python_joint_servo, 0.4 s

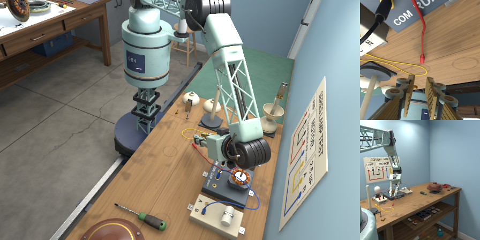R joints -48 75 58 1 100 2, 520 557 92, -55 -58 -60, 72 -69 2, 24. Torso joints 227. Base. Camera 1270 711 840, -71 -25 -66, -40 91 10
arm.servo_j([-0.840, 1.305, 1.018, 0.018, 1.748, 0.036])
arm.gripper.move(0.024)
torso.move(0.227)
base.move(0.000, 0.000, 0.000)

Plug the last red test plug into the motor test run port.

arm.servo_j([-0.841, 1.311, 1.027, 0.017, 1.732, 0.036])
